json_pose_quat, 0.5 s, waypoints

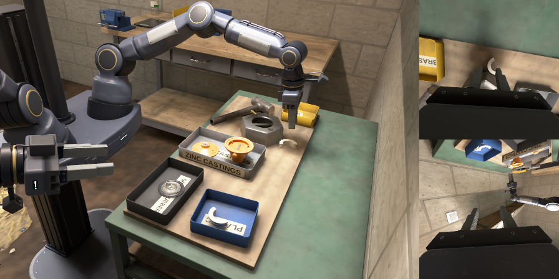R 463 -315 1149, 63 75 -19, -77 64 0, 50. L 689 291 984, 17 1 -98, 7 -100 0, 30. Base. Camera 821 -654 1501, -34 76 -55, 90 43 4
{"right": {"position": [0.463, -0.315, 1.149], "rotation": [0.578, -0.327, 0.698, 0.269], "gripper": 0.050}, "left": {"position": [0.689, 0.291, 0.984], "rotation": [0.003, -0.996, -0.036, -0.087], "gripper": 0.030}, "base": [0.000, 0.000, 0.000]}

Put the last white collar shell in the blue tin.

{"left": {"position": [0.692, 0.289, 0.913], "rotation": [-0.001, -0.996, 0.003, -0.085]}}
